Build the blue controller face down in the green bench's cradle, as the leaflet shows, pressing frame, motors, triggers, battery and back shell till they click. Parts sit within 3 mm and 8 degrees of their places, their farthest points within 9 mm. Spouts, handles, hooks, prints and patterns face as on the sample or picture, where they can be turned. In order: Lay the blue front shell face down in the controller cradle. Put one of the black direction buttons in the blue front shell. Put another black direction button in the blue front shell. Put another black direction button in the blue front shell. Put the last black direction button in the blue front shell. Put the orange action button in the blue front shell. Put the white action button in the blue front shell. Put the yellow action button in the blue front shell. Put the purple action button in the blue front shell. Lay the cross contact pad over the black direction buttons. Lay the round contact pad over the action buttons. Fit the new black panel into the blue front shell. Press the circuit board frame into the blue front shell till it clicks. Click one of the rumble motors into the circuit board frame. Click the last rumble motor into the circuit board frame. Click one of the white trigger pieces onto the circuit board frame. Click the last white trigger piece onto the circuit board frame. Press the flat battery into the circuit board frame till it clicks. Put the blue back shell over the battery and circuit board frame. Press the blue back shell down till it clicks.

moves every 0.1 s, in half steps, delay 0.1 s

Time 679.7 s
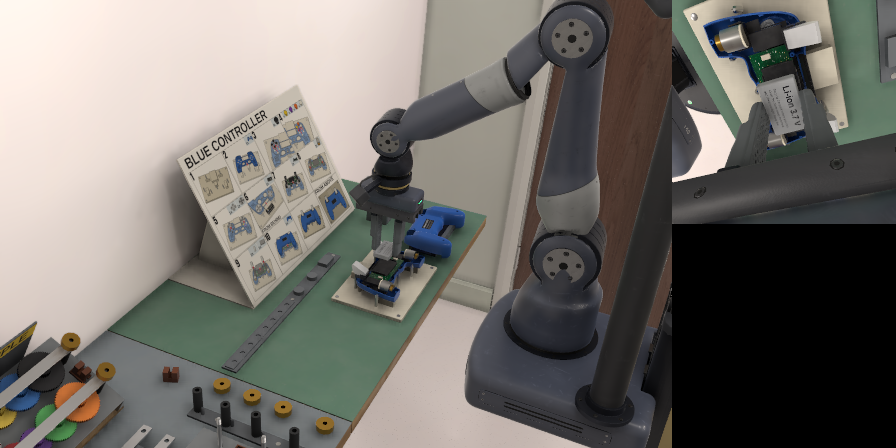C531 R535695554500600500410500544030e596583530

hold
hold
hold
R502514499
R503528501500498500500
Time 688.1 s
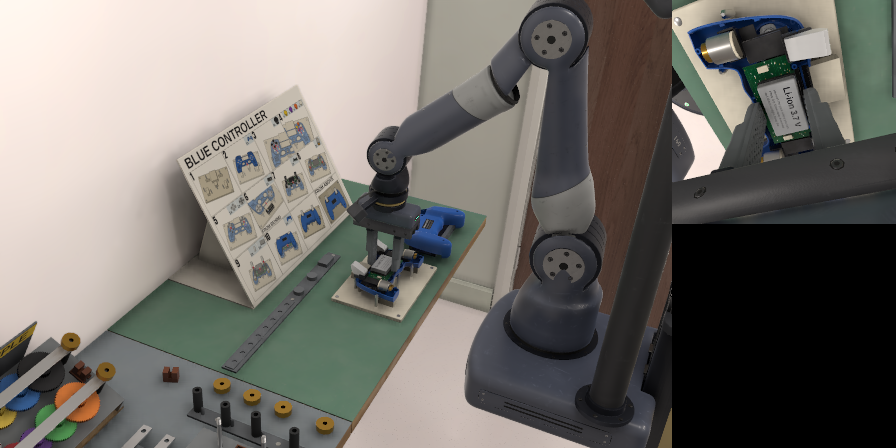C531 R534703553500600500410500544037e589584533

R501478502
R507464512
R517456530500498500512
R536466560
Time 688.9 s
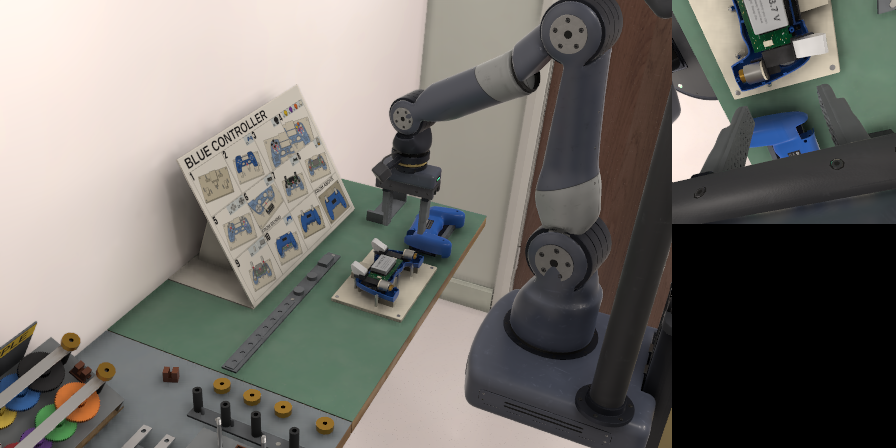C531 R546693574499600499409500541063e598582533

R557508599502496499506
R547516579
R535526558502498499500
R518528533
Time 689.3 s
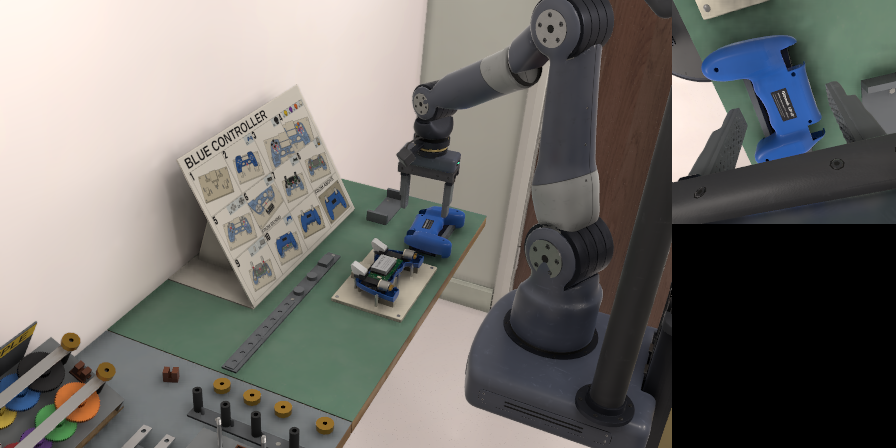C531 R557695593499600499408500539073e596584541

R509526516
R502516503
hold
hold
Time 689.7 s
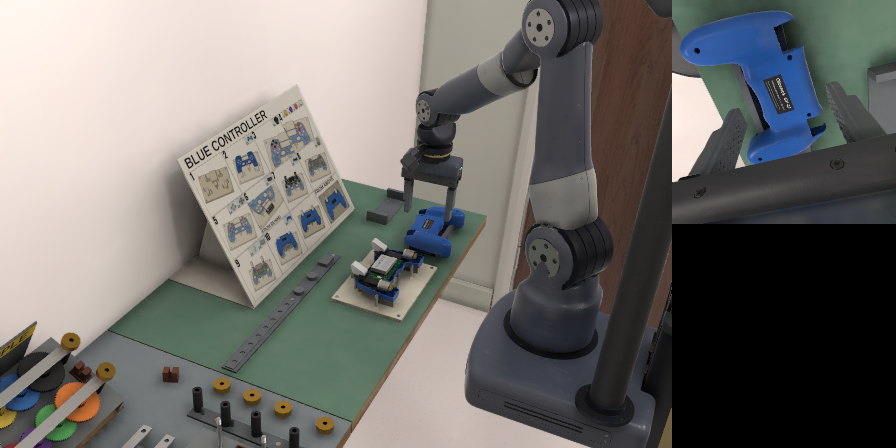C531 R559700597500600500408500539073e594585545

hold
R499518498500494500500
R499536498500490500500
R499538498500492500500
R499528498
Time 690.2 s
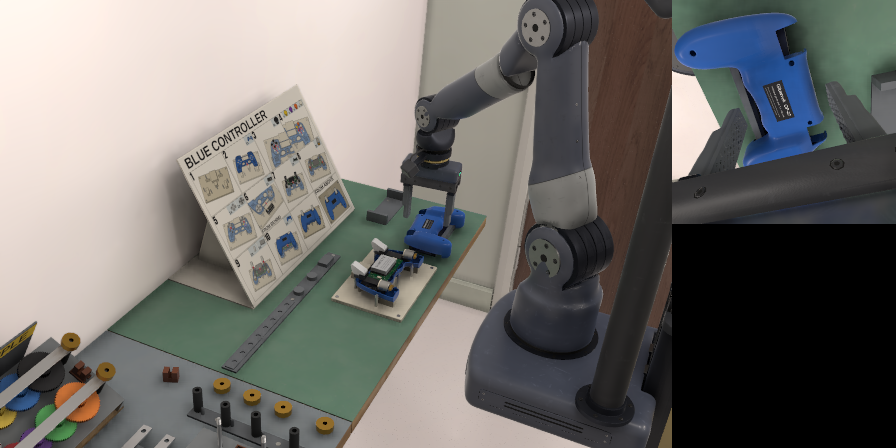C531 R558704596500600500406500535073e592586548

R500516500
R500506500
hold
hold
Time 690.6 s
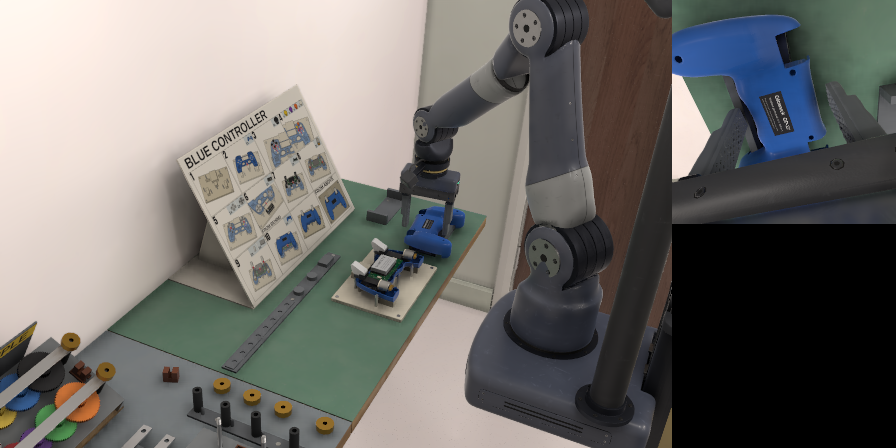C531 R558708596500600500406500534073e591587550

R502500499500500500480
hold
hold
hold
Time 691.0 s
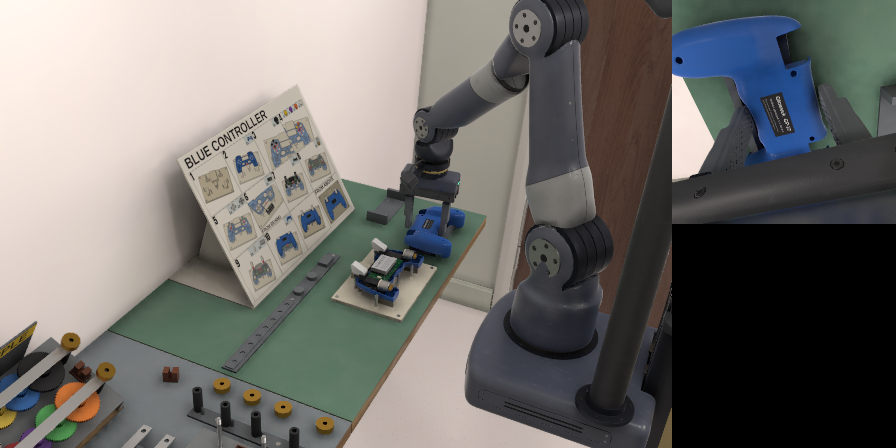C531 R558708596500600500406500534057e591587550

hold
R501500502500500500496
hold
hold
hold
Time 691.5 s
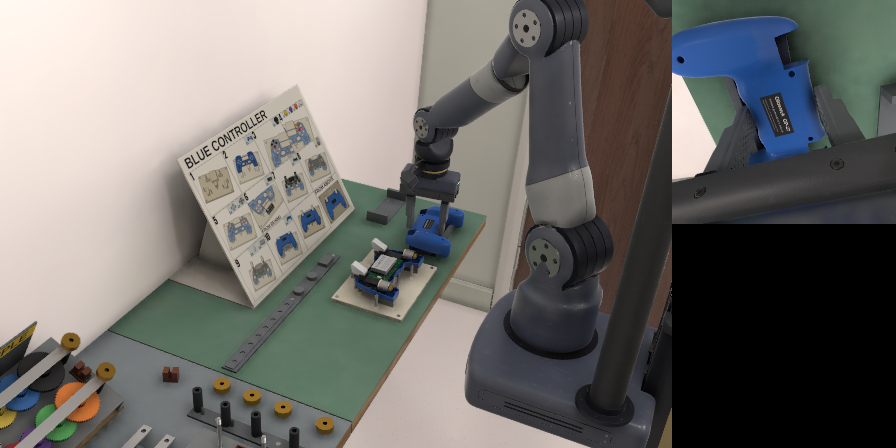C531 R558708596500600500406500534054e591587550

R500488500
R500472500
R499452498
R496438493
R482424467500502500500
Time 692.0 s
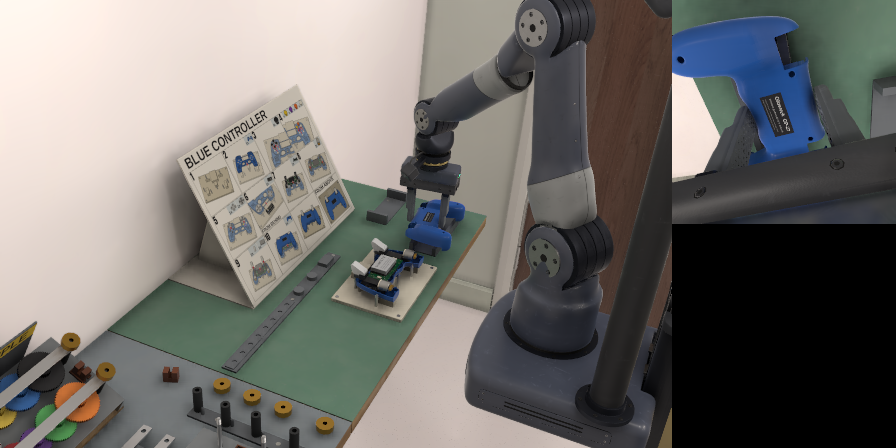C531 R558702596500600500406500534054e593585547

R465424437500506500500
R449452409500508500500
R440486392500508500500
R436500385500508500500
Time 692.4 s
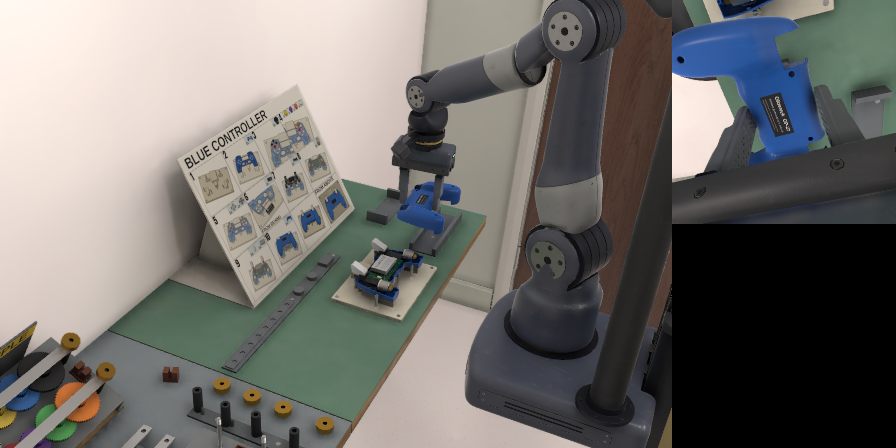C531 R551688584500600501407500537054e600582534

R438502388498508501500
R447508406498506501500
R458514425498506501500
R474520453
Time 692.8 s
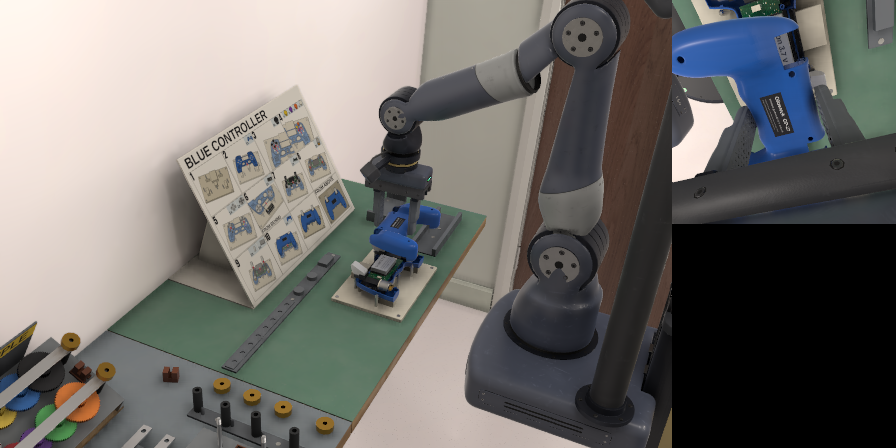C531 R538689560500600501409500542054e600582530

R486524478
R496518493
hold
hold
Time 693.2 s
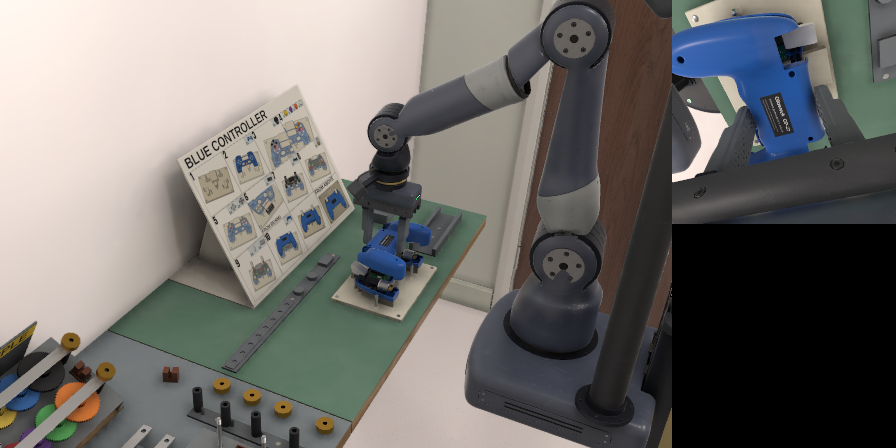C531 R534693554500600500410500544054e596583530

hold
R502514499
R503528498
R502534499
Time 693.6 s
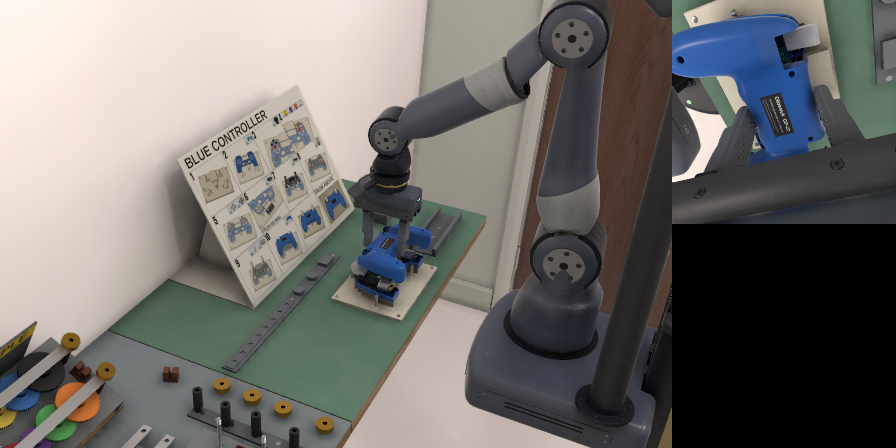C531 R534695553500600500410500544054e595583530

R500530500
R501524502
R501518502
R498514501
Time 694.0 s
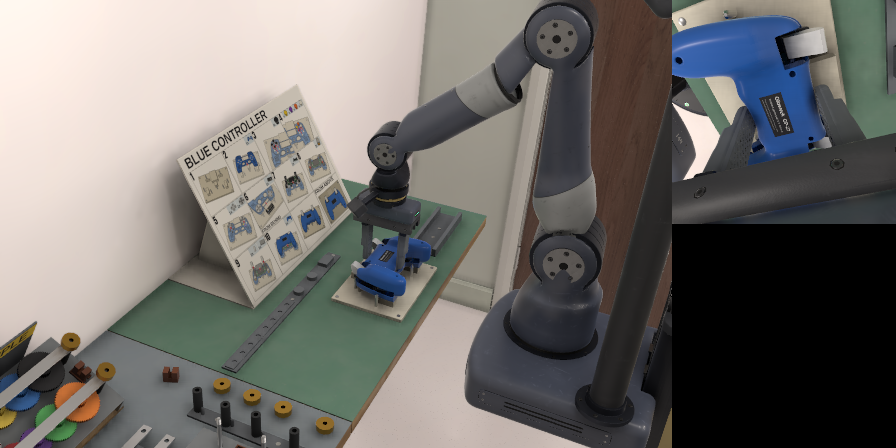C531 R534701554500600500410500544056e591584532

R500512500
hold
R501502502
hold
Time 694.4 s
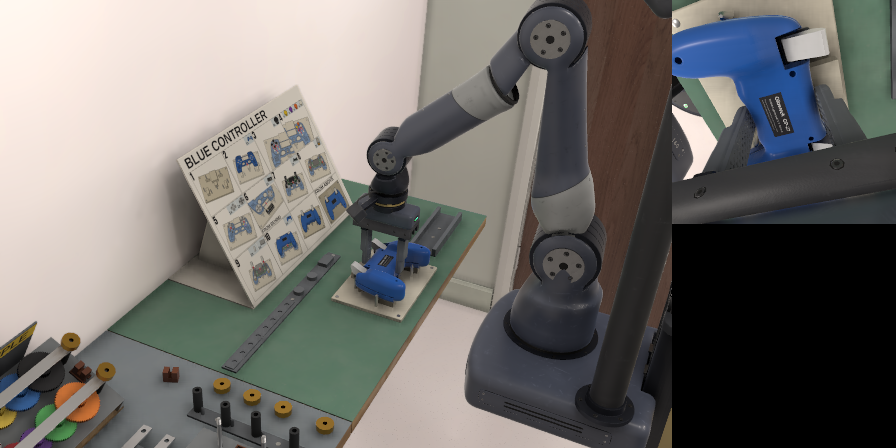C531 R534703553500600500410500544056e589584533

hold
R500500500500500500510
R500500500500500500507
hold
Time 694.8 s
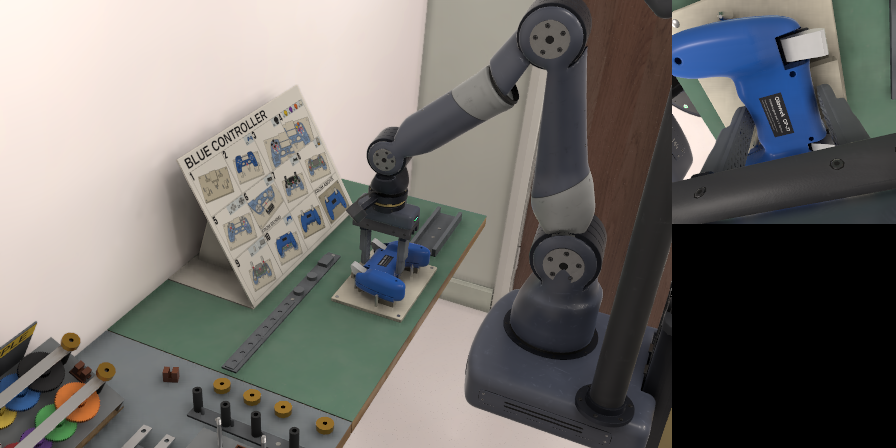C531 R534703553499600499410500544063e588584533

hold
R501496502
R501488502
R501478502
R503476501
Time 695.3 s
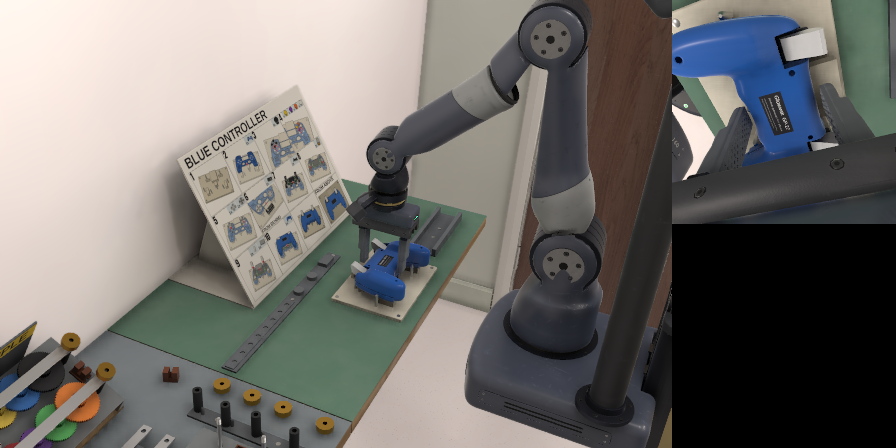C531 R534702554500600500410500544063e589584533

R503482501
R501490502
hold
hold
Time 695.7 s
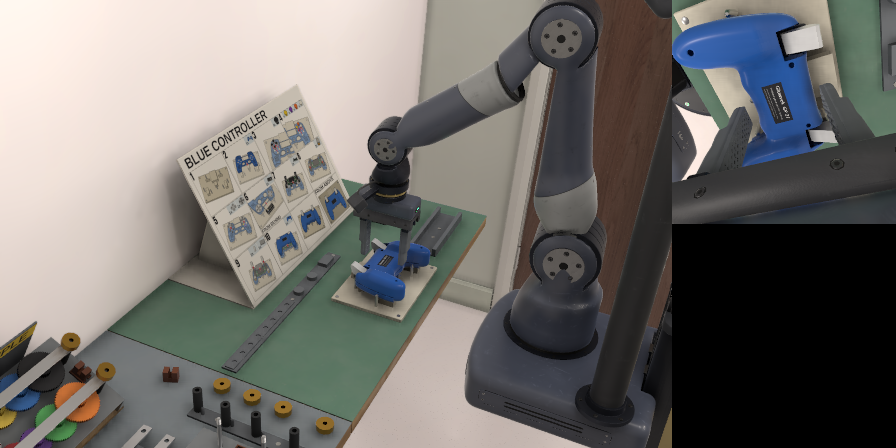C531 R534698554499600500410500544063e592583532

R500500500502500499460
R500500500502500499460
R502500499500500500465
hold
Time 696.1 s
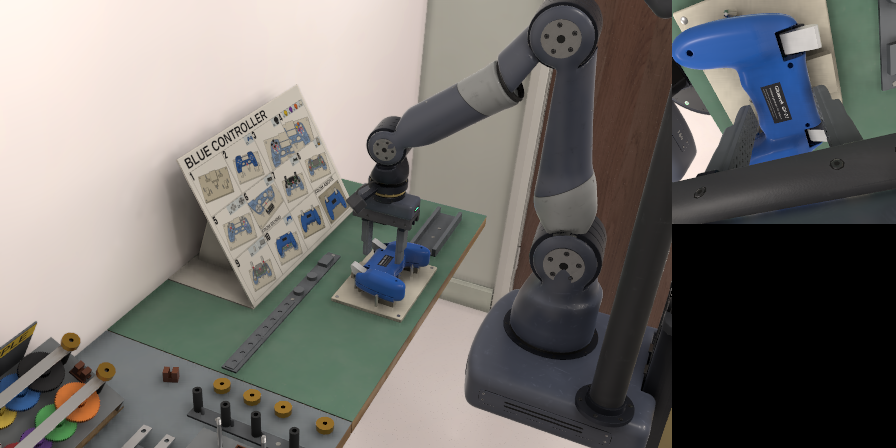C531 R534698554500600500410500544048e592583532

hold
hold
hold
R501506502
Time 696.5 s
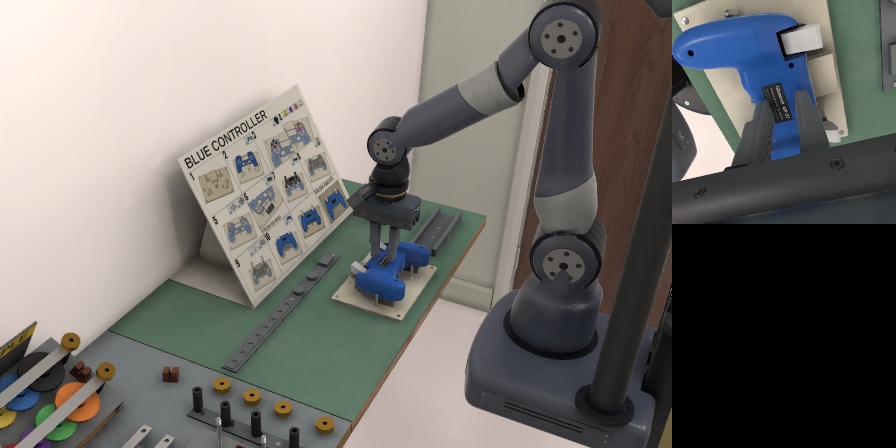C531 R534699554500600500410500544022e592583531

R501512502
R500516500
R502516499
R502522499
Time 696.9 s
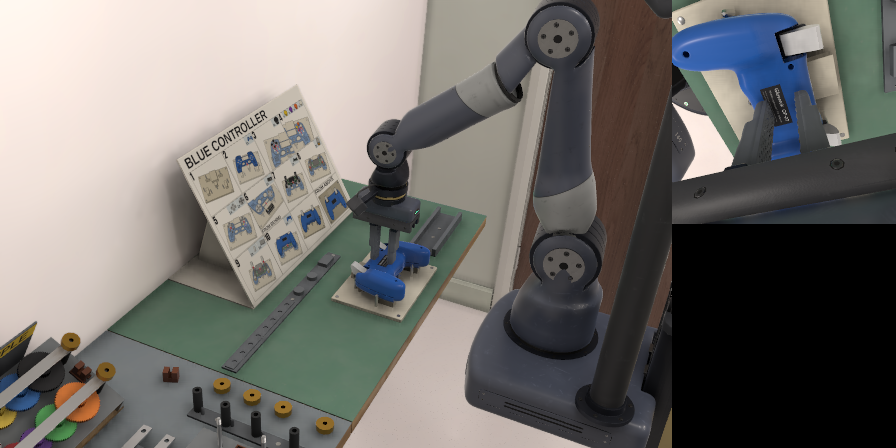C531 R534700554500600500410499544022e591583532

R502528499499500498500
hold
hold
hold
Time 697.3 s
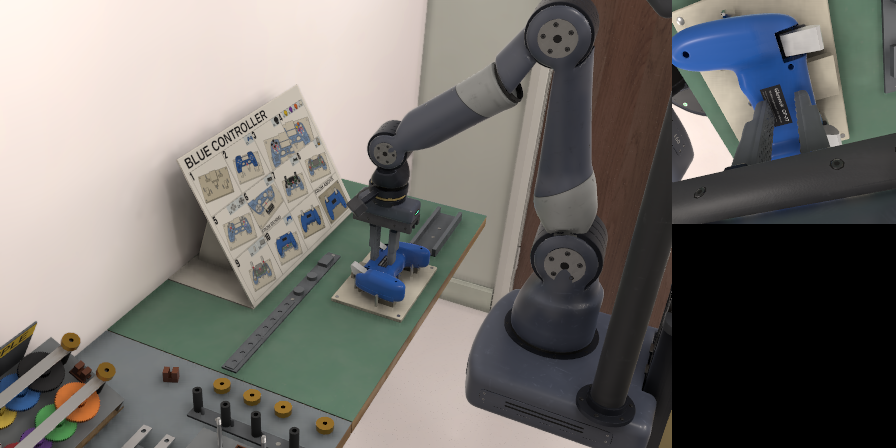C531 R534700554499600500410499544022e590583532

R502512499
R502496499499500498510
R502474499
R500448500500500500536
R504420500
